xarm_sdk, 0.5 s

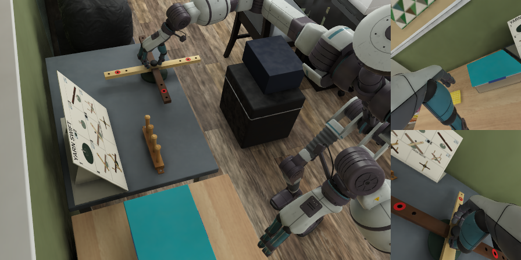R 576 -741 79, -2 -1 -100, 93 -36 -1, 35, tips 21 30 153, 34 85 155, 9 86 155. L 765 234 346, 0 0 -100, -100 0 0, 119, tips 22 14 152, 30 -130 154, 6 -130 154. Base. Camera 1218 364 1210, -40 -47 -78, -82 57 8
right.set_servo_cartesian([576.5, -741.5, 78.5, -179.2, 1.0, 69.2])
right.set_gripper_position(248)
right.move_thumb(21.1, 30.4, 152.9)
right.move_index(34.1, 85.1, 154.9)
right.move_middle(9.2, 85.9, 154.7)
left.set_servo_cartesian([764.8, 234.2, 345.6, 179.8, -0.1, -90.0])
left.set_gripper_position(850)
left.move_thumb(21.5, 13.6, 151.9)
left.move_index(29.9, -129.6, 153.6)
left.move_middle(5.8, -130.1, 154.5)
base.move(0.0, 0.0, 0.0)

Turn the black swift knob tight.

right.set_servo_cartesian([575.1, -742.1, 78.3, -179.3, -0.6, 112.4])
right.set_gripper_position(244)
right.move_thumb(20.7, 30.7, 152.8)
right.move_index(34.1, 84.8, 154.5)
right.move_middle(9.3, 85.8, 154.7)
left.set_servo_cartesian([765.0, 234.6, 345.2, 179.8, -0.1, -90.0])
base.move(0.0, 0.1, 0.0)
